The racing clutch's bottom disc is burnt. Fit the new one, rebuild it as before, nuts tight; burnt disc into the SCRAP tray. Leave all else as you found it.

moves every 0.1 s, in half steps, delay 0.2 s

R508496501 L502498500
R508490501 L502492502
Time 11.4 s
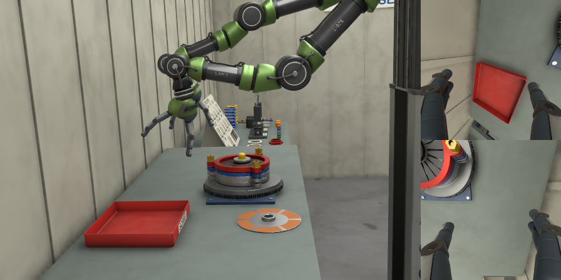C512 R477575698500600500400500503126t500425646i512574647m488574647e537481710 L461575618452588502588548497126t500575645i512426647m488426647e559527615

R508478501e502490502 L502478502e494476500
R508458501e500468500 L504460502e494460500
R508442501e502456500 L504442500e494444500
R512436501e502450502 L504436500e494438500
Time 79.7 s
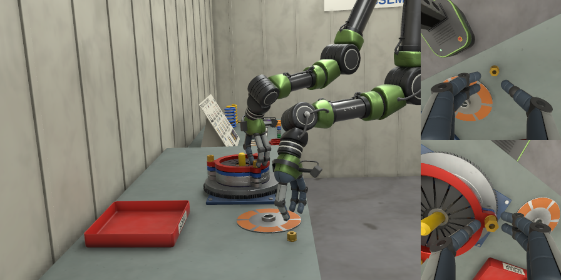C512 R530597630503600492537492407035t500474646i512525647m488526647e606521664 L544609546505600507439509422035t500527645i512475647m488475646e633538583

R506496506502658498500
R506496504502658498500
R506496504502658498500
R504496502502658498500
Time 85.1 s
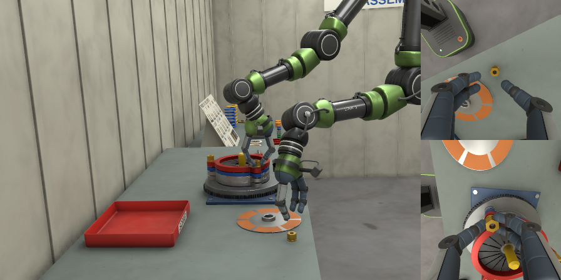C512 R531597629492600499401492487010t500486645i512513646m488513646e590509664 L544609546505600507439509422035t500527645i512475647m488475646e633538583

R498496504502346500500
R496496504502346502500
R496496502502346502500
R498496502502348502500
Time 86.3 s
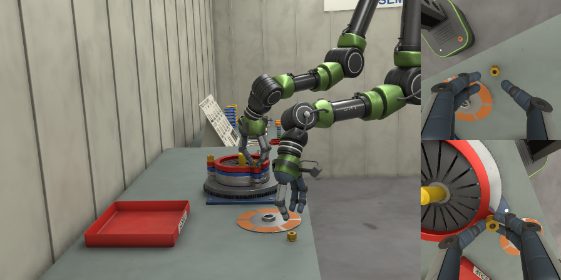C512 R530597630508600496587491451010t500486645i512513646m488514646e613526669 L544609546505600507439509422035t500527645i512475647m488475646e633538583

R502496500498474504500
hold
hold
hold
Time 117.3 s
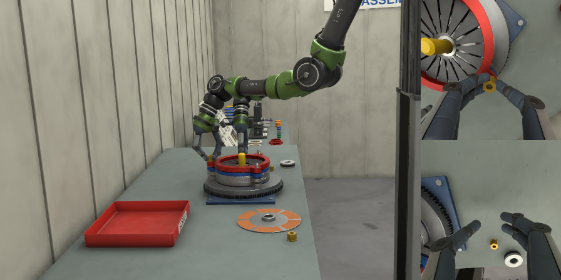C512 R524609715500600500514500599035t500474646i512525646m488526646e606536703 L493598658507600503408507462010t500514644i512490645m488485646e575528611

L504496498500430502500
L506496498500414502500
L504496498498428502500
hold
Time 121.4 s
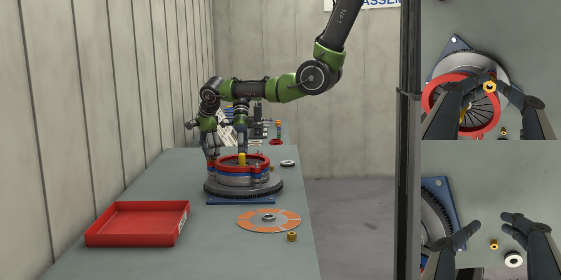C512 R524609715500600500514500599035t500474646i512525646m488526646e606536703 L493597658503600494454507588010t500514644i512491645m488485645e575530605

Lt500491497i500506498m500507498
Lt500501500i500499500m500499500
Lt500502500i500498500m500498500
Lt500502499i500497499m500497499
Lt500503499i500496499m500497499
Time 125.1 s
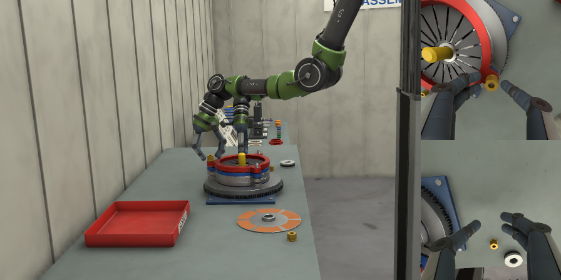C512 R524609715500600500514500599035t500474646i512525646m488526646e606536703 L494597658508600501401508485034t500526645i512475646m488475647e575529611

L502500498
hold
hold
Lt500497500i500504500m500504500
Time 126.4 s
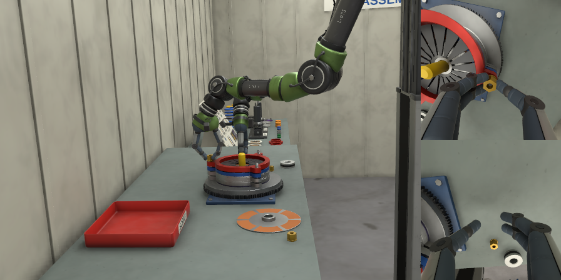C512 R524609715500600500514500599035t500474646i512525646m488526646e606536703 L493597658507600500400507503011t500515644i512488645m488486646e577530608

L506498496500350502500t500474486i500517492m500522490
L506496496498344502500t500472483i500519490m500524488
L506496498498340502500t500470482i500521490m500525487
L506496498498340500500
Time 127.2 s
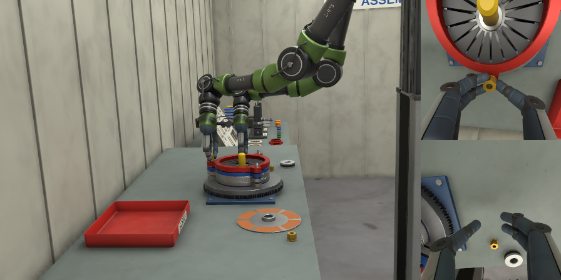C512 R524609715500600500514500599035t500474646i512525646m488526646e606536703 L494597658500600509486509401010t500514643i512488645m488486646e563519620

L504496500500340498500
L504496500500340496500
L502496500502340496500
L502496500502340496500
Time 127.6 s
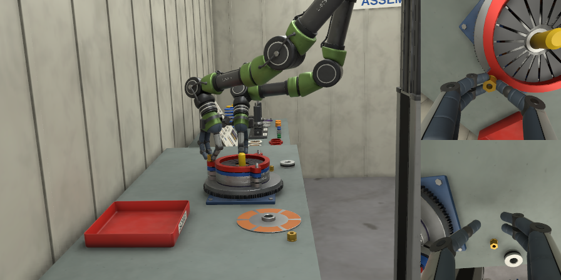C512 R524609715500600500514500599035t500474646i512525646m488526646e606536703 L494597658494600506567509426010t500514643i512488645m488486645e554512622

L502496500502340498500
L502496500502340498500
L500496498502340498500
L500496498502340498500
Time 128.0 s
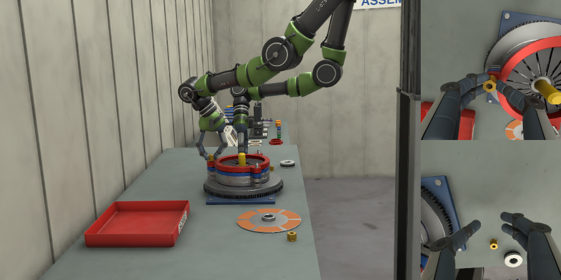C512 R524609715500600500514500599035t500474646i512525646m488526646e606536703 L494597658492600500600508504010t500514643i512488645m488486645e553514617

L500496498504340498500
L500496496504340500500
L500496496504338500500
L502496496504338502500
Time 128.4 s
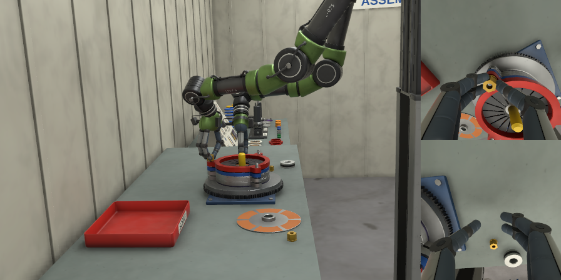C512 R524609715500600500514500599035t500474646i512525646m488526646e606536703 L494597659495600493562509578010t500514643i512488645m488486646e561522610

L502496496504348502500
L502496496504388502500
L504496498504436502500
L504496498
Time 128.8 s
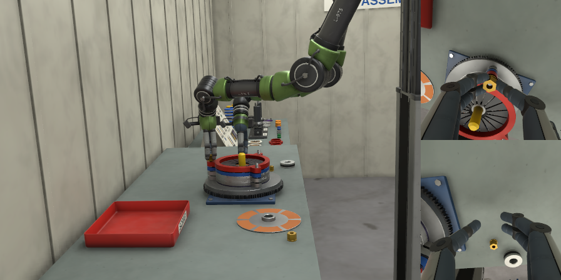C512 R524610715500600500514500599035t500474646i512525646m488526646e606536703 L493597659502600492480509598010t500514643i512489645m488487645e572528606

hold
hold
hold
Lt500478488i500516493m500519491
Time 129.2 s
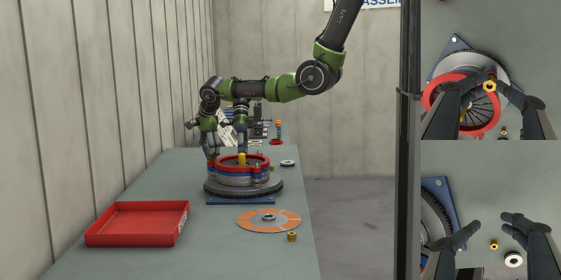C512 R524609715500600500514500599035t500474646i512525646m488526646e606536703 L493597659503600494454507588010t500514643i512488645m488487645e575530605

Lt500492497i500506498m500507498
Lt500501500i500499500m500499500
Lt500502500i500498500m500498500
Lt500502500i500497500m500497500
Lt500503500i500496500m500496500
Lt500508500i500489500m500491500
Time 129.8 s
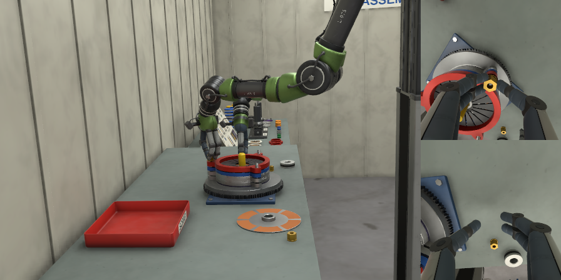C512 R524609715500600500514500599035t500474646i512525646m488526646e606536703 L493597658503600494454507588015t500518644i512487645m488484646e575530605

Lt500509501i500488501
Lt500505501
Li500497501
L502498498500508500500m500499501
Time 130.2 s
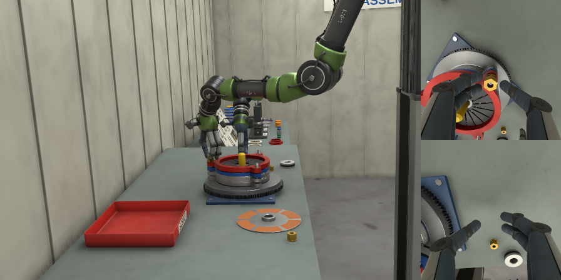C512 R524609715500600500514500599035t500474646i512525646m488526646e606536703 L494597659503600494454507588032t500525645i512476646m488477646e575530605

L502496498500548500500
L504494498500594500500
L504494498500630500500
L504496500500648500500
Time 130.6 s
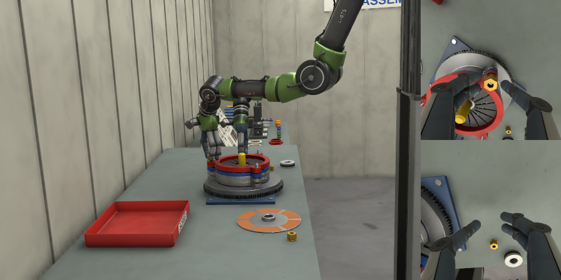C512 R524609715500600500514500599035t500474646i512525646m488526646e606536703 L494596658503600493465507593034t500526645i512475646m488475647e575530605

L504496500502656500500
L502496500502658500500
L504496500502658498500
L504496500502658498500
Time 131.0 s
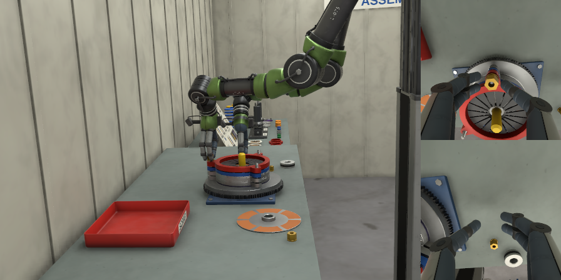C512 R524609715500600500514500599035t500474646i512525646m488526646e606536703 L494596658496600492543509590034t500526645i512475647m488475647e566525608

L506496498500658498500
L506496498500658496500
L506496498500658496500
L506496498500658496500
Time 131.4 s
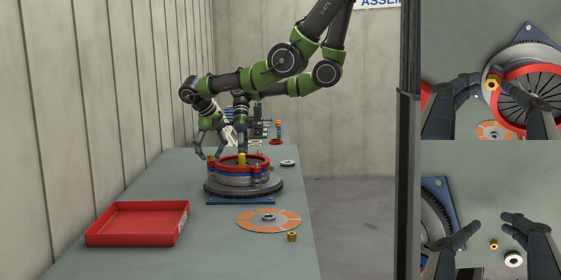C512 R524609715500600500514500599035t500474646i512525646m488526646e606536703 L493596658491600498596509525034t500526645i512475647m488475647e556517614

L506496498498658498500
L504496496498658498500
L504496496498658500500
L504496496498658500500
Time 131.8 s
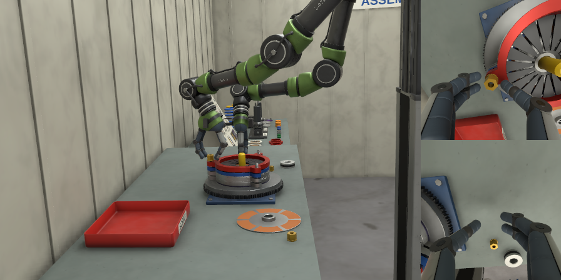C512 R524609715500600500514500599035t500474646i512525646m488526646e606536703 L493596658493600505581509442034t500526645i512475647m488475647e552511621

L502498496498660500500
L502498496496660500500
L502498494496658500500
L502498496496658502500
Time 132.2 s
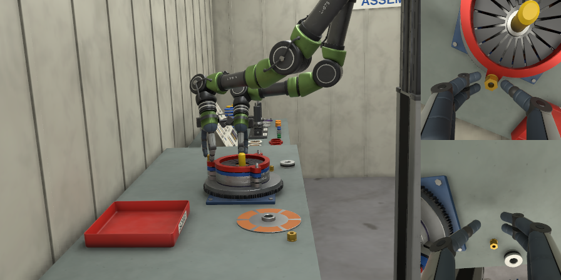C512 R524609715500600500514500599035t500474646i512525646m488526646e606536703 L493596658499600509508509401034t500526645i512475647m488475647e559516622

L502498496498658502500
L500498496498658502500
L500498496498658504500
L500500498500650504500
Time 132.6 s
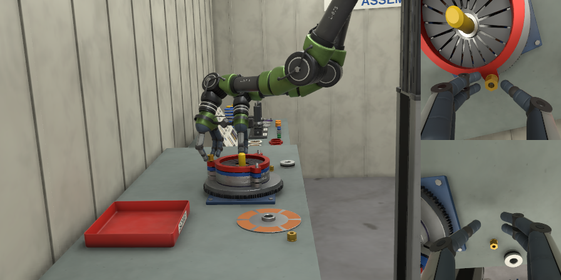C512 R524609715500600500514500599035t500474646i512525646m488526646e606536703 L493596658506600506429509430034t500526645i512475647m488475647e569524616

L500500498500610504500
L498500498500562504500
L498500498500526504500
hold
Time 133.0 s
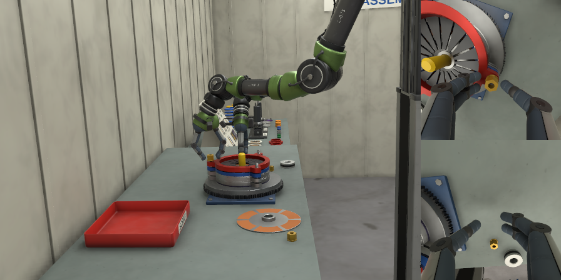C512 R524609715500600500514500599035t500474646i512525646m488526646e606536703 L493596658508600500400508497034t500526645i512475647m488475647e577529609

hold
L502498498
hold
Lt500497500i500504500m500505499
Lt500489500i500512500m500513499
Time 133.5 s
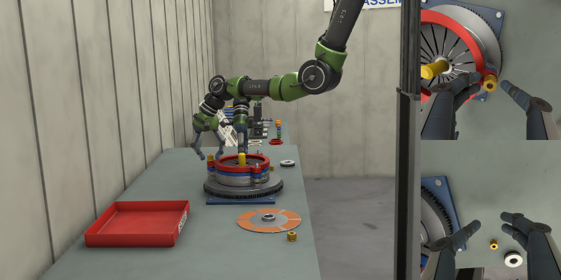C512 R524609715500600500514500599035t500474646i512525646m488526646e606536703 L493597658506600500400506504034t500526645i512475647m488475647e578530608

Lt500489500i500512500m500513500
Lt500489500i500511500m500510500
Lt500494497i500505498m500505498
Lt500484491i500511494m500513493
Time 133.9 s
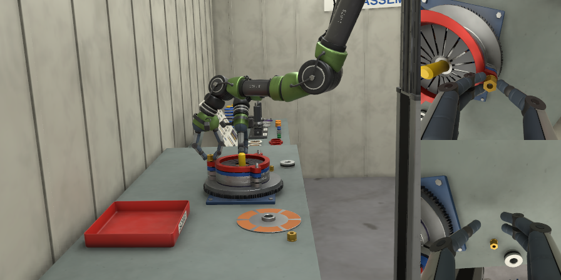C512 R524609715500600500514500599035t500474646i512525646m488526646e606536703 L493597658506600500400506504017t500518645i512483647m488483647e578530608

L502498498500492500500t500480488i500514492m500517491
L504498498500452500500t500480489
L504496498500406500500t500480490
L506496496500372500500m500516493
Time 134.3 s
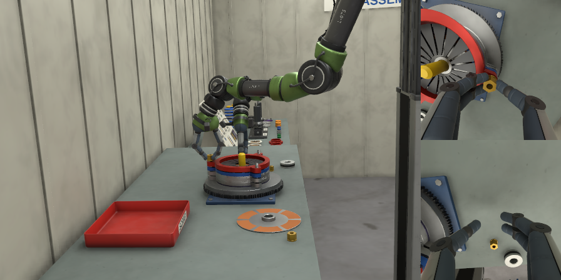C512 R524609715500600500514500599035t500474646i512525646m488526646e606536703 L493597658507600500400507501011t500515643i512488645m488486646e578530608

L506494496500354500500t500477488i500515494m500518492
L506494496500346500500t500474486i500517492m500521490
L506494498498344500500t500471483i500520490m500524488
L506494498498344500500
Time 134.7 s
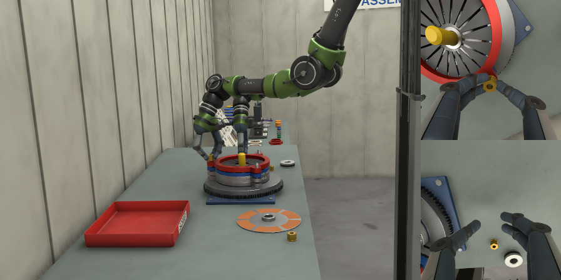C512 R524609715500600500514500599035t500474646i512525646m488526646e606536703 L493597658506600505421508439011t500515643i512488645m488486645e573527613

L506494498498344500500
L506494498498344500500
L506494500498344498500
L504494500498344498500
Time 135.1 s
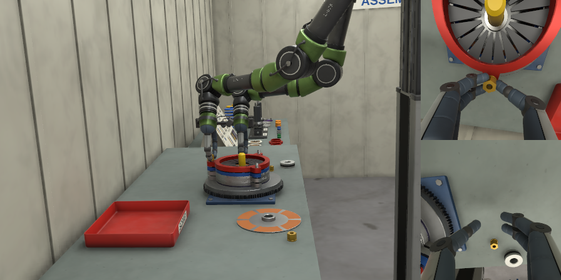C512 R524609715500600500514500599035t500474646i512525646m488526646e606536703 L494597658501600509484509402010t500514643i512488645m488486645e564520620

L504494500500342496500
L504494500500342496500
L504494500500342496500
L502494500500344498500
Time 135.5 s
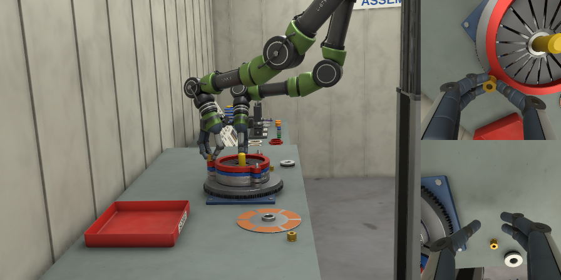C512 R524609715500600500514500599035t500474646i512525646m488526646e606536703 L494597658494600506571509430010t500514643i512488645m488486645e555512622

L502494500502344498500
L502494500502342498500
L502494500504342498500
L500494498504342498500
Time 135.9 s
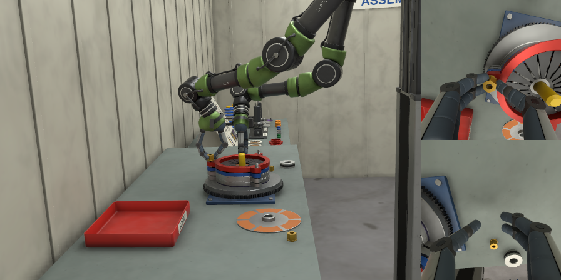C512 R524609715500600500514500599035t500474646i512525646m488526646e606536703 L494597658491600499599509508010t500514643i512488645m488486645e553513618

L500494498504342500500
L500494498504342500500
L502494498504350500500
L502494498504390500500
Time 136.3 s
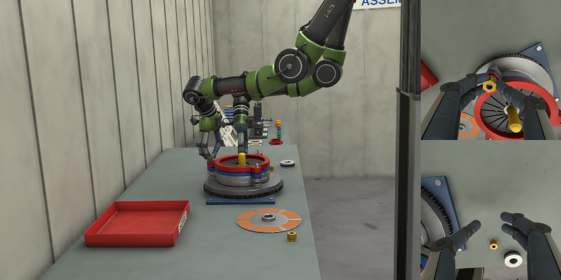C512 R524609715500600500514500599035t500474646i512525646m488526646e606536703 L494597659495600493559509580010t500514643i512488645m488486645e561521611

L504494498504436500500
hold
hold
hold
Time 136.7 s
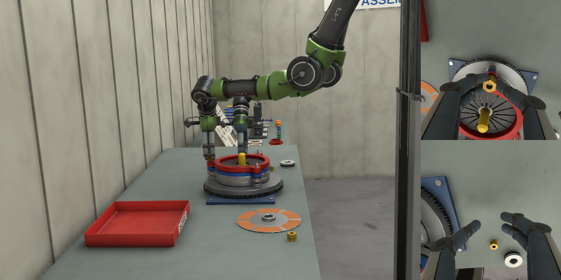C512 R524609715500600500514500599035t500474646i512525646m488526646e606536703 L493597659500600492506508600010t500514643i512488645m488486645e569527607

hold
Lt500479489i500515493m500518491
Lt500492497i500505498m500507498
Lt500501500i500499500m500499500
Lt500502500i500498500m500498500
Lt500503500i500497500m500497500
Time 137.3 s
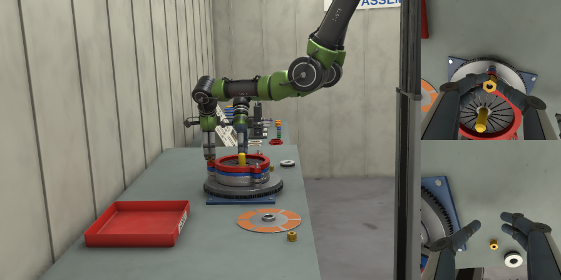C512 R524609715500600500514500599035t500474646i512525646m488526646e606536703 L493597659500600493504507600012t500515643i512487645m488486646e570527606

Lt500503500i500496500m500496500
Lt500508501i500491500m500491500
Li500490501
Lt500505501i500491501
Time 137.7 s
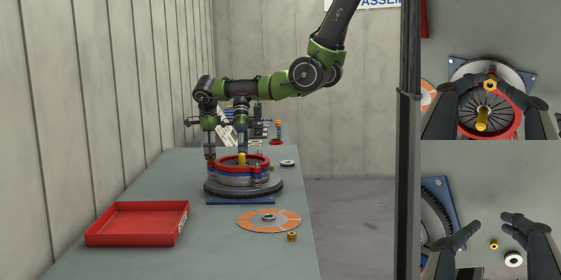C512 R524609715500600500514500599035t500474646i512525646m488526646e606536703 L494596659500600493504507600020t500519644i512483645m488482646e570527606

Lt500502501i500496501m500498501
L500498498500508500500t500501501i500500501
L502496498500546500500
L504494496500592500500i500501500
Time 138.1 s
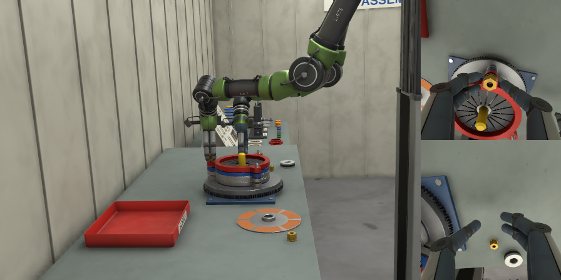C512 R524609715500600500514500599035t500474646i512525646m488526646e606536703 L494596659500600493504507600034t500525645i512474646m488475646e570527606

L504494498500626500500
L504494498500642500500
L504496500502648500500
L504496500502652498500
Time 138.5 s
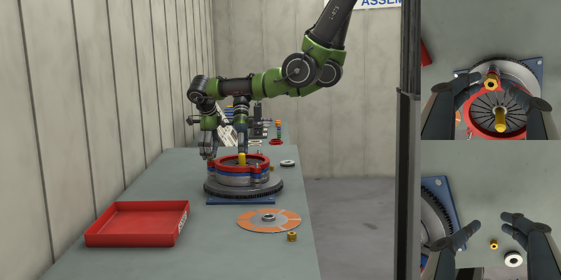C512 R524609715500600500514500599035t500474646i512525646m488526646e606536703 L494596658496600493550508586034t500526645i512475647m488475647e565524608

L506496498500652498500
L506496498500652498500
L506496498500652498500
L504496496498652498500
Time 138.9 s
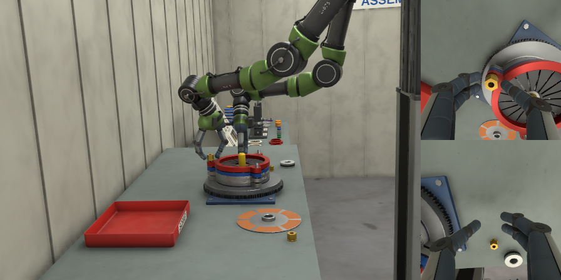C512 R524609715500600500514500599035t500474646i512525646m488526646e606536703 L494596658492600498597509522034t500526645i512475647m488475647e556517614

L504496496498652498500
L504496496498650498500
L504496496498652498500
L504498496498652498500
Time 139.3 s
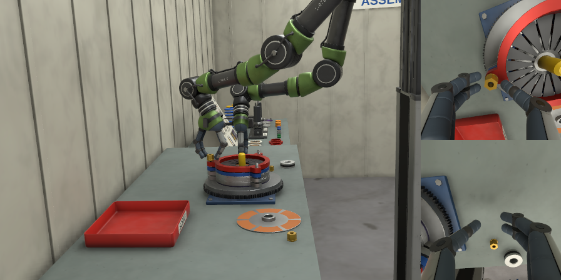C512 R524609715500600500514500599035t500474646i512525646m488526646e606536703 L493596658492600504587509451034t500526645i512475647m488475647e553511621

L502498496496652500500
L502498496496652500500
L502496496498652502500
L502498496498652502500
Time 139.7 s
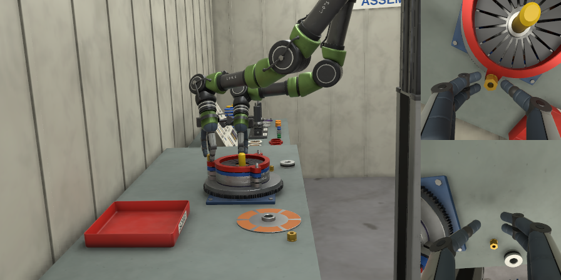C512 R524609715500600500514500599035t500474646i512525646m488526646e606536703 L493596658499600508512508401034t500526645i512475647m488475647e559515622

L502500496498652502500
L500502496498644502500
L500500496498604502500
L500500496498560504500
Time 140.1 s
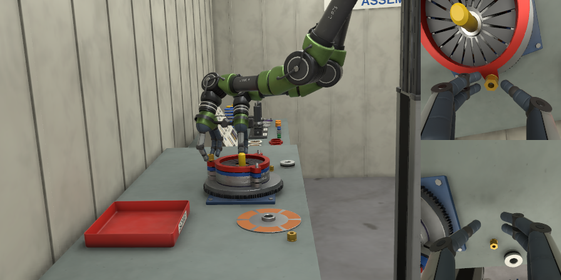C512 R524609715500600500514500599035t500474646i512525646m488526646e606536703 L493596658505600506434508425034t500526645i512475647m488475647e569524617

hold
hold
hold
hold
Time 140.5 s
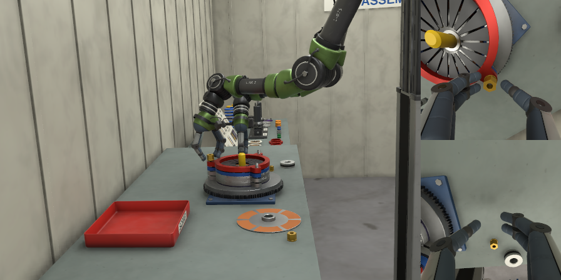C512 R524609715500600500514500599035t500474646i512525646m488526646e606536703 L493596658506600503412507452034t500526645i512475647m488475647e574527613

Lt500496500i500504500m500505500
Lt500488500i500512500m500512500
L502498498t500488500i500512500m500512500
Lt500494500i500505500m500504500
Lt500491496i500506497m500508497
